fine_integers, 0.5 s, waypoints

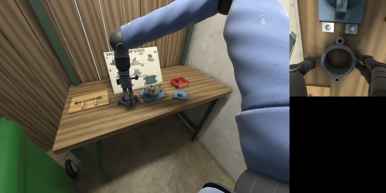R 675 -23 31, 0 1 -100, -98 -17 0, 110, tips 0 -67 177, 15 65 178, -15 66 178. Base. Head -13 39. Camera 140 -23 473, 76 -17 -63, -22 -98 0
67475,-2348,3068,-24029,20159,142,11008,0,-6712,17676,1517,6537,17831,-1517,6555,17830,0,0,0,-2229,6798

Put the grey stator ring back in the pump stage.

67401,-2295,3132,-24029,20155,141,10002,0,-6112,17676,1517,6137,17831,-1517,6155,17830,0,-1,-2,-2224,6798
